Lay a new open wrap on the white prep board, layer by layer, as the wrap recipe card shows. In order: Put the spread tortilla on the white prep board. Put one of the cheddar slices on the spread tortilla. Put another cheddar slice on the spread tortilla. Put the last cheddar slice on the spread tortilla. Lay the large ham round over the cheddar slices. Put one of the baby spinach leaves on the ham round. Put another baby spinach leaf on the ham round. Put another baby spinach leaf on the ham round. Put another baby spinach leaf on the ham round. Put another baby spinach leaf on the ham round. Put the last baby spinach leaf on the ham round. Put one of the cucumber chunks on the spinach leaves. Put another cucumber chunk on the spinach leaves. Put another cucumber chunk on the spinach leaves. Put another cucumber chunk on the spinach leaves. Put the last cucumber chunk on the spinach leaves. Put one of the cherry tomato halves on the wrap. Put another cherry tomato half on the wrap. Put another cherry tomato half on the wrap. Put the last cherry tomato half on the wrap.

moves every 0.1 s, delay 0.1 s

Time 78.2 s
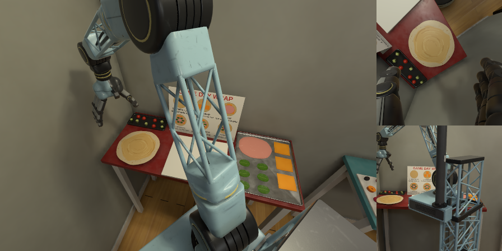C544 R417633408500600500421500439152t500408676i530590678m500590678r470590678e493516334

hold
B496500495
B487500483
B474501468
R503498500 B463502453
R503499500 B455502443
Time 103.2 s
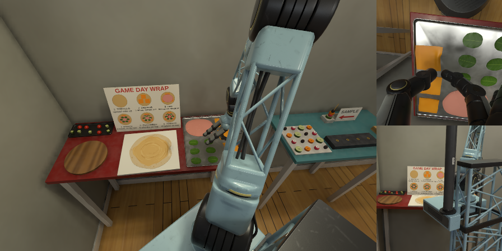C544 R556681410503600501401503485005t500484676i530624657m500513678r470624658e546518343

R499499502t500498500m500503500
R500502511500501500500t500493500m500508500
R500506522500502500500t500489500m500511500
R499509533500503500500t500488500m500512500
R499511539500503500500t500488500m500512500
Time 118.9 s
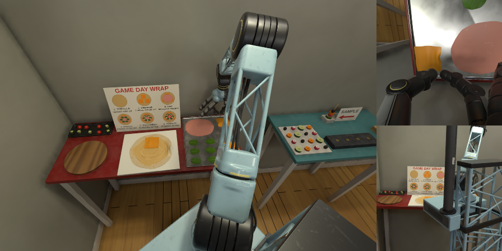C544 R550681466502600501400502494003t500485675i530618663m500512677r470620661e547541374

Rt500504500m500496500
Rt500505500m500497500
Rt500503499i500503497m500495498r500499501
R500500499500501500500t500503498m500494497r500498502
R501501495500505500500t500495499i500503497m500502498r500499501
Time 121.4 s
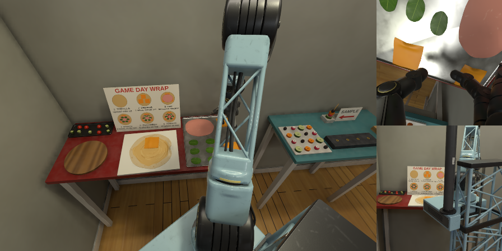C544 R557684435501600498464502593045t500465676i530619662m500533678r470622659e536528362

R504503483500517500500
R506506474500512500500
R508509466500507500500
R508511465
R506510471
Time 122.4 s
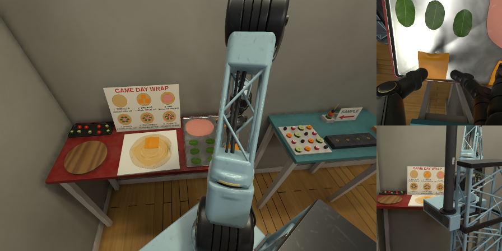C544 R562689416500600498486502599045t500465676i530619662m500533678r470622659e536524357

R505511501500502500500
R509520502500504500500
R510523502500504500500
R507522501500503500500
R503518501
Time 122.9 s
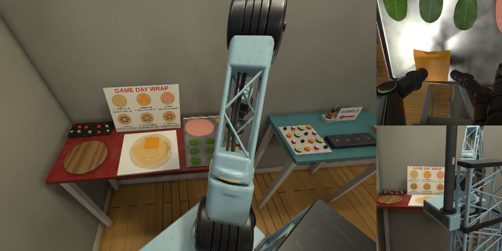C544 R565697417500600497491503600045t500465676i530619662m500533678r470622659e539529362

R501514501
hold
R500502499
hold
hold
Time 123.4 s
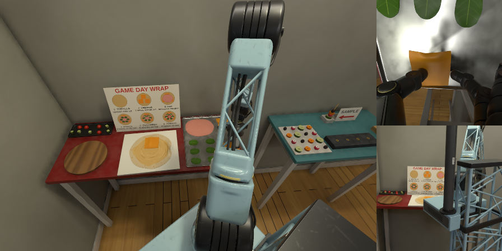C544 R565702417500600498491502600045t500465676i530619662m500533678r470622659e541532367

R500502499t500501500m500499500r500503498
R500503498m500498500
R501503497t500504499i500504497m500493499r500499500
R501504496t500505499i500499501m500492499r500493506
R500504496t500506499i500495504m500490498r500492506
R500504497t500506499i500491507m500491498r500492506
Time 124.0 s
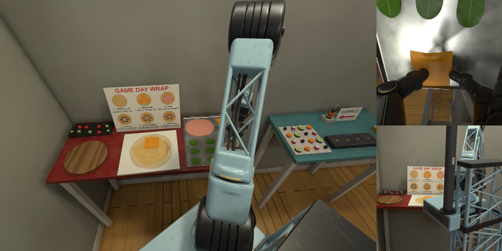C544 R566702416500600498491502600038t500468675i530620661m500529677r470621660e541532366

R500503497t500506499i500492506m500492498r500492506
R500503498t500506500i500494504m500493499r500492505
R500503498i500495503m500494499r500492505
R500503498t500505500i500495503m500494499r500492505
R500503497t500505500i500494503m500495499r500492505
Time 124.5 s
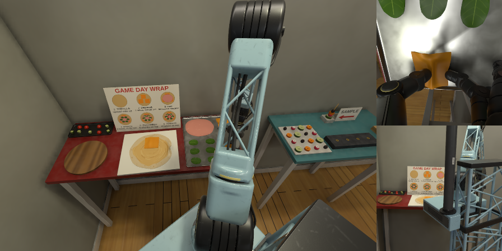C544 R566702415500600497491503600025t500473674i530609669m500521676r470608669e541532366

R500503497t500505500i500494503m500495499r500492505
R500503498t500505500i500494503m500495499r500492504
R500503498i500494503m500495499
Rt500504500i500494503
Rt500504500i500495502m500496500r500498501
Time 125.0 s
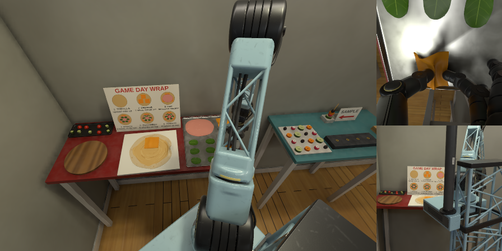C544 R566702413500600497491503600014t500478673i530600674m500516675r470597675e541532366

R500502500i500496501
R500501501t500504500m500497500
R500500501t500505499m500496499r500499500
R500497500
R500487500t500505499m500496499
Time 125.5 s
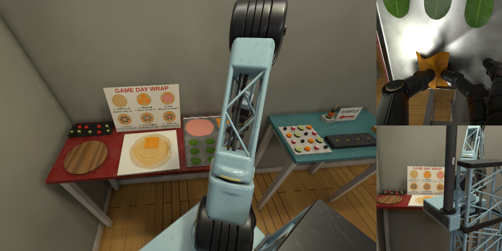C544 R566702413500600497491503600008t500481674i530594676m500512675r470595676e541531365

R500476501t500502501m500500501
R499466505t500500501i500503499m500502501r500503499
R499462509t500501501i500504498m500501501r500504498
R499463514t500497502i500530481m500505503r500530481
R499470514t500500502m500501503
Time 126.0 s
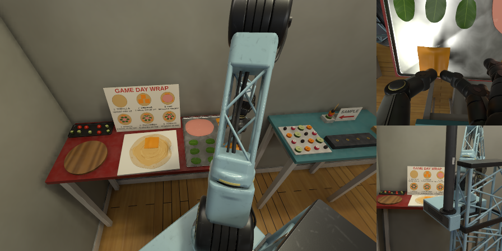C544 R566689415500600498491502600004t500484674i530596675m500511675r470597675e538524357

R499484509t500502501m500499502
Rt500504501m500496501
Rt500505500m500495500
R500500501500498500500t500497500m500504500
R500500505500494500500t500493500m500509500
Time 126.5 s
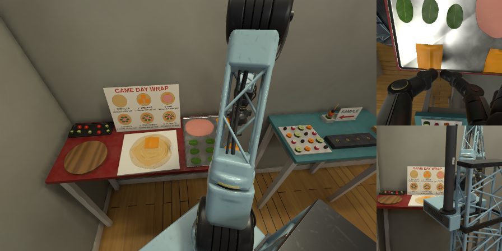C544 R565681419500600498491502600001t500486676i530624657m500511678r470625657e536522353

R500500509500489500500t500489500m500512500
R500501512500484500500t500488500m500512500
R500501513501482501500t500488500m500512500
R499501514501481501500t500488500m500512500
R500502514500481500500t500491500
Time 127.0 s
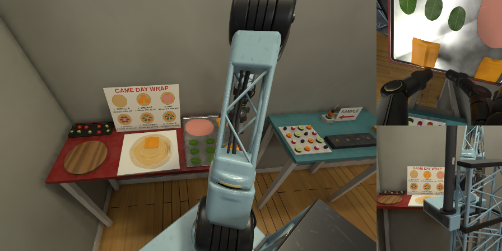C544 R565681424500600498469502595028t500473676i530624657m500525678r470625657e539523355

R500502514500481500500
R500502515501481501500
R501501514501481501500
R500501514501482500500
R499502514500482500500
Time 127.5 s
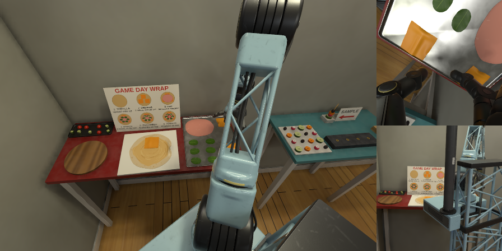C544 R565682432500600499437501578045t500465676i530624657m500533678r470625657e544526358

R500501514500481500500
R501501514501481501500
R500501515501482501500
R500502514501482500500
R499502515501481500500
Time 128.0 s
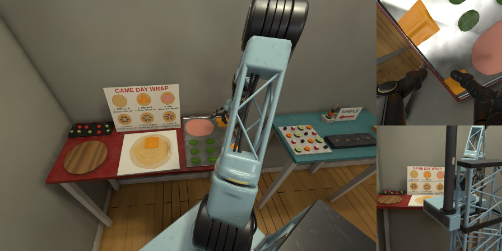C544 R565682440499600499414500551045t500465676i530624657m500533678r470625657e549530362

R500502514500481501500
R500502514500481501500
R500503514501481500500
R500502513501482500500
R500502513501482500500
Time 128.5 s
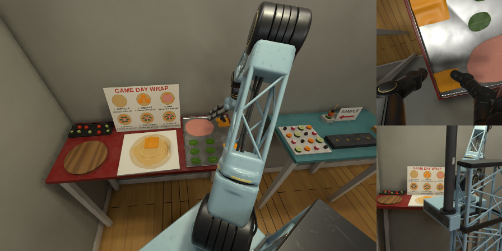C544 R565684447499600500402499518045t500465676i530624657m500533678r470625657e554534365

R500504517501483501500
R499507526500487501500
R500510534500492500500
R499512536
R499510529
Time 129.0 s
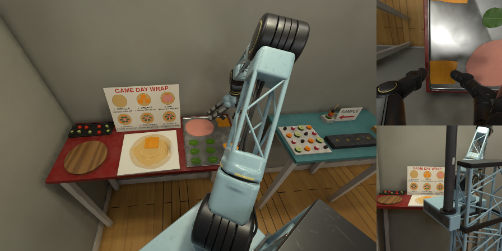C544 R565687459498600499400498491045t500465676i530624657m500533678r470625657e558542372

R500505516501500500500
hold
hold
hold
R500511500
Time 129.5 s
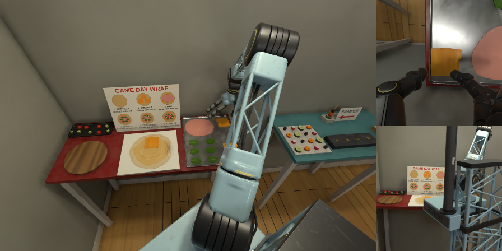C544 R565689468498600500401498490045t500465676i530624657m500533678r470625657e559548377

R499521500500499500500
R499524500
R499521500
R499517499
R499514500
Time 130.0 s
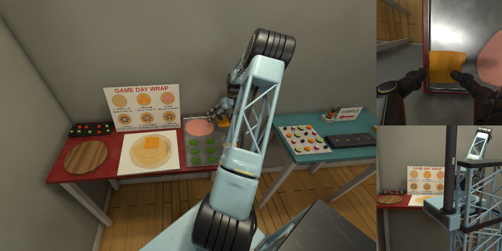C544 R564699467498600500401498489045t500465676i530624657m500533678r470625657e560553381

R500508500
hold
hold
hold
R499503499m500499500
R497503499t500504499i500498502m500494499r500499501
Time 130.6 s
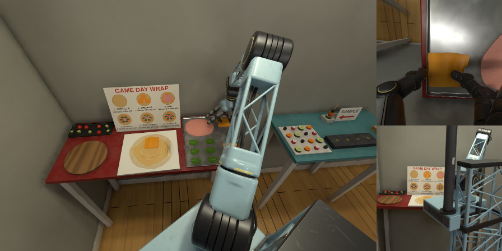C544 R564702468498600500401498489046t500464676i530624657m500534678r470625657e560555382

R497503499t500506499i500493506m500492498r500495504
R496504499t500506499r500493506
R496504499t500506499i500492506m500495499r500493506
R496503499t500506499i500492506m500497500r500492506
R496503499i500492506m500497500
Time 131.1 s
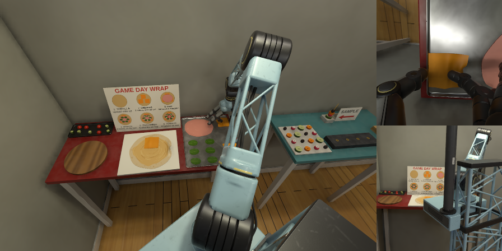C544 R563702468499600500401499489038t500465675i530616664m500527676r470618663e559555382

R495503499i500492505
R495503499i500495503r500496503
R495503499t500506499i500497502r500495503
R496503499i500498501m500497499
R496503499r500498501
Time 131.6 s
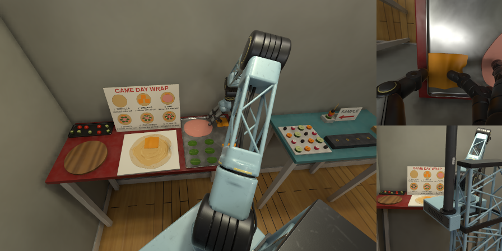C544 R562702467498600500401499489037t500465675i530607670m500526677r470609669e558554382

R495503499m500498500r500498501
R495503499r500498501
R496503499
R497503499t500506500i500501500m500498500
Ri500501499r500501499
Rt500507500i500501499
Rt500507499i500501499r500502499
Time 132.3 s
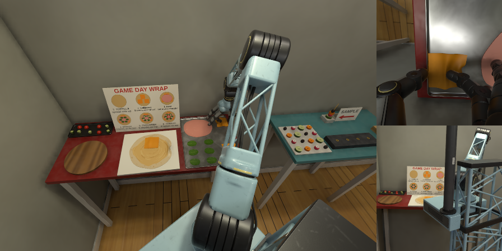C544 R561702467499600500401499489035t500466676i530606670m500524677r470606670e557554383

Rt500507499m500497500
Rt500507499
Rm500497499
Rt500508499i500501500
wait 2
Rm500498500
hold
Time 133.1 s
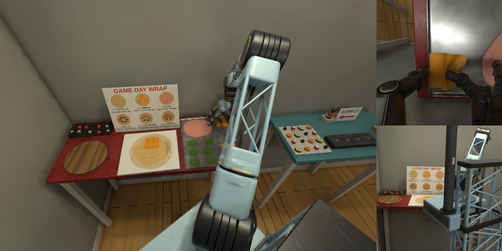C544 R561702467499600500401499489030t500468676i530608670m500522676r470608670e557554383

hold
Rt500507499m500498500
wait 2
Rm500498500
Rm500498500
Rt500507499
Rm500498500
hold
Rt500507499m500498500
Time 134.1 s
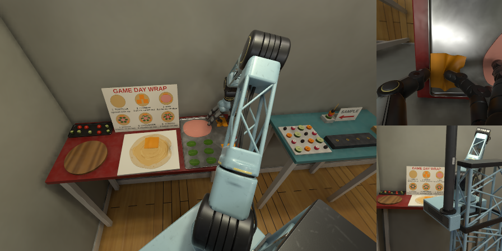C544 R561702467498600500401498489026t500471676i530608670m500520676r470608670e558554383

hold
hold
Rt500506499m500498500
hold
hold
Rt500507499
hold
hold
Rm500498499
hold
hold
Rm500498500
hold
hold
hold
hold
Rt500507498
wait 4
Rt500506499
hold
hold
hold
Rm500497499
hold
R497502499
R497501499
R497500499
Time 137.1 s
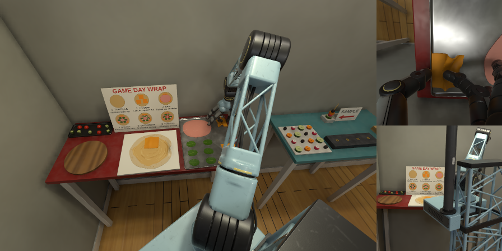C544 R561702467498600500401498489021t500473676i530608670m500517676r470608670e558554382

R498497499
R499487499t500506499
R500476499
R505466500t500504499i500499500m500497500r500499500
R509462501t500504499i500497501m500495499r500497502
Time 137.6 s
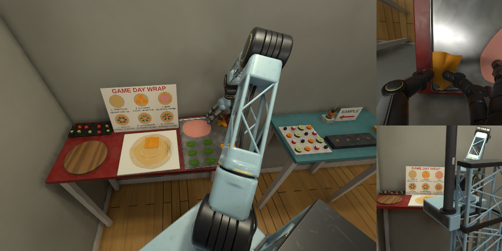C544 R561697467498600500401498489014t500479675i530608670m500516676r470608670e557551380

R514464501t500501501i500517487m500503503r500517487
R515470501t500502501m500501502r500518487
R510482501t500502501m500500502
R504494500t500504501m500496501
Rt500504500m500496500
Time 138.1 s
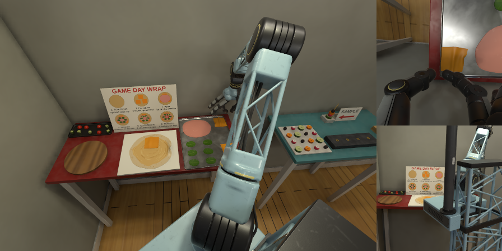C544 R566680468498600500401498489010t500482676i530623658m500515678r470623658e559544374

Rt500505500m500495500
R498501500t500499500m500503500
R491505500500501499500t500494500m500507500
R482511499500502497500t500490500m500511500
R472517498500502496500t500488500m500512500
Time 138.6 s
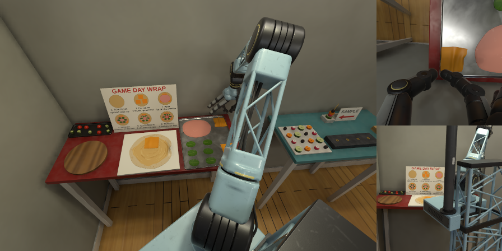C544 R565681468498600500401498490007t500484676i530624657m500514678r470624657e558544374

R467519498500503496500t500488500m500512500
R471516498501503497500t500488500m500512500
R479512498501502498500t500488500m500511500
R489506499t500491500m500508500
R497502500500500499500
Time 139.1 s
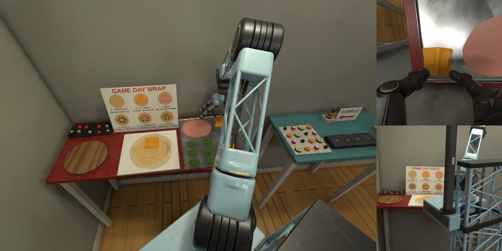C544 R551689467504600501400504494041t500467676i530624657m500532678r470624657e547545378

R500500500
hold
hold
hold
R500510500500498500500
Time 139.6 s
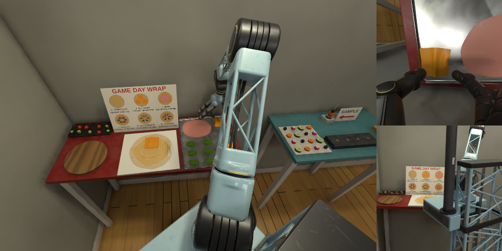C544 R551690466505600501400505494051t500462676i530624657m500536678r470624657e546545378

R501520500500497500500
R501523500
R501520500500499500500
R500516500
R500513500500499500500
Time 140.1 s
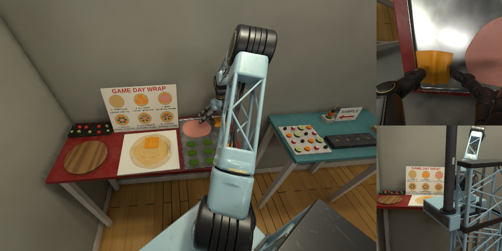C544 R551700467505600500401505491051t500462676i530624657m500536678r470624657e547550382

R500508500
Rt500502500m500498500
R501502500m500498500
R503503500t500506499i500496504m500492499r500496504
Rt500509498i500493506m500486497r500493506
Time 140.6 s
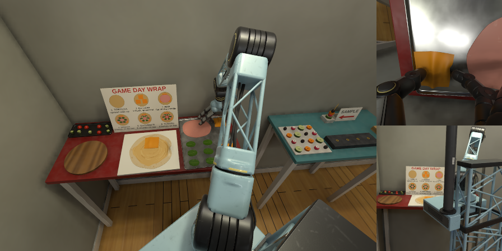C544 R551702467504600500401504491049t500463676i530624657m500535677r470624657e548552384

R504503500t500509498i500493506r500493506
R503502500t500510498i500492506m500487498r500492506
R502501500t500510498i500492506m500489498r500492506
R501501500t500510498i500492506m500490498r500492506
R501500500t500509498i500492505m500492498r500492505
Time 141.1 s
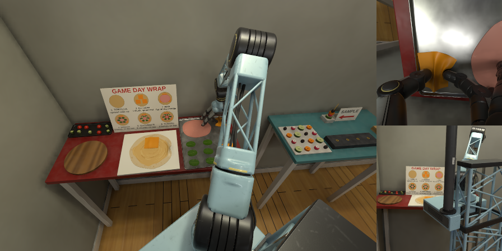C544 R553703467505600500401505491018t500475674i530613666m500517674r470613667e548552384

R502500500t500508499i500492505m500493499r500493505
R502500500t500507499i500493504m500494499r500495503
R503500500t500506499i500492504m500495499r500496502
R503500500t500506500m500494499r500499500
R503501500t500506499i500493504r500497502
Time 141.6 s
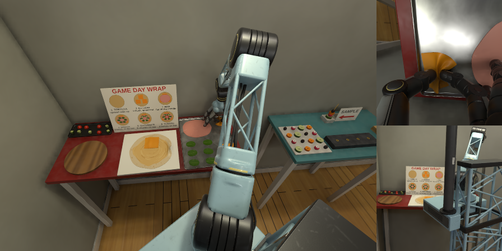C544 R554702467504600500401504490004t500483673i530604672m500511674r470605672e549552384

R503501500t500506499i500493504m500493498r500495503
R504501500t500507498m500491497r500495502
R504501500i500495503r500498501
Rt500507498r500497501
Ri500496502m500490497r500495502
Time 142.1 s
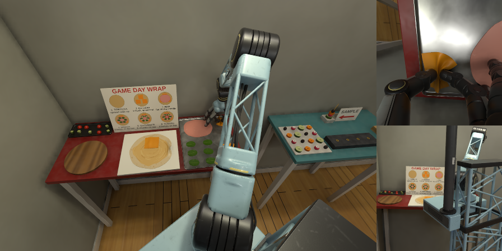C544 R555702467504600500401504491003t500484674i530602673m500511675r470602673e550553384

Rt500507498i500497501r500496502
R502502500t500508497r500495502
Ri500496502m500489496r500495502
Ri500494503
R502502500
Rt500509497
hold
R502501500
R502500500
R502498500
R501495500m500488495
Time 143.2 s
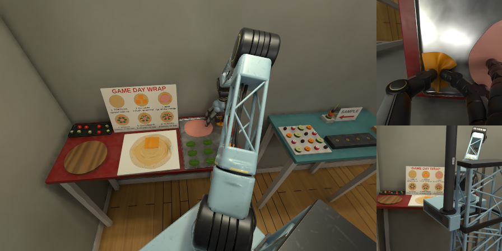C544 R555702467504600500401504491003t500485675i530599675m500511676r470597675e550552383

R500489500i500497501
R499481500
R497474499
R493468499
R489466499
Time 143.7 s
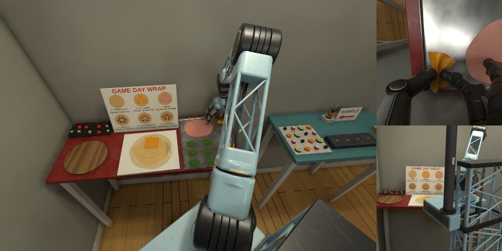C544 R555694467505600501401505491002t500485675i530595676m500511676r470595676e549548380

R485467499
R487476498
R493488499
R498498500
hold
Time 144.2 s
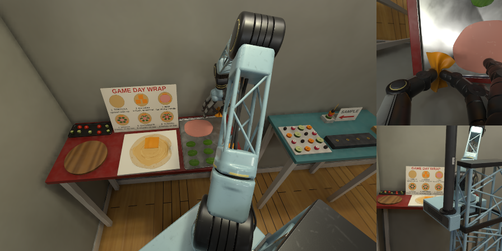C544 R549680466505600501401505491002t500485675i530595676m500511676r470595676e546540374

hold
hold
hold
hold
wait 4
R486500490
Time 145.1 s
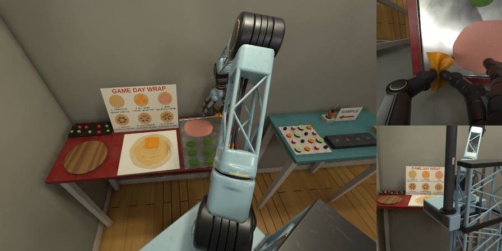C544 R549681466505600500401505491002t500485675i530595676m500511676r470595676e545541374

R470501480
R459501474500500501500
R456501471
R455501470
R454501470
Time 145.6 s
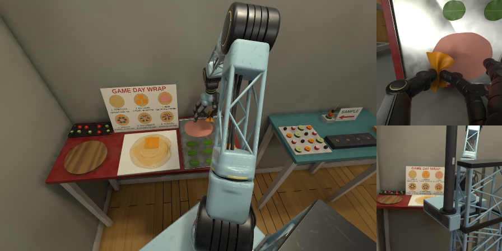C544 R531681454504600501401504491002t500485675i530595676m500511676r470595676e538535370

R454501470
R455502470
R454502470
R454501470500500501500
R455501470
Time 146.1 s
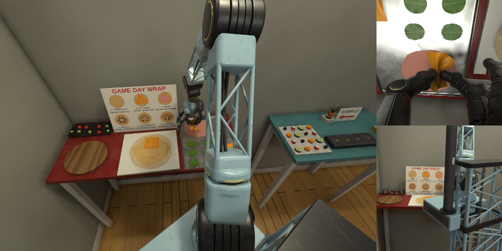C544 R507682438504600501401504491002t500485675i530595676m500511676r470595676e526528363

R455501471
R454502471499500501500
R454502470
R455501470
R455501470
